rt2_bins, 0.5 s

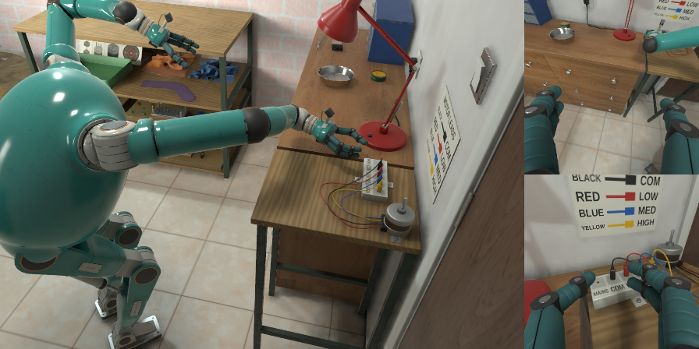R 751 -393 84, 45 -88 -12, -89 -46 0, 42, tips 0 -31 146, 12 29 147, -12 29 147. L 460 164 217, 66 -50 -55, -59 -81 3, 126, tips 0 75 145, 12 -74 147, -12 -74 147. Base. Camera -46 -1071 797, 42 64 -64, 85 -53 3

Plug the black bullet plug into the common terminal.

0 117 151 178 128 128 128 42 128 111 127 128 145 128 128 145 128 128 128 128 128 128 128 0 128 128 128 128 128 128 128 128 128 128 128 128
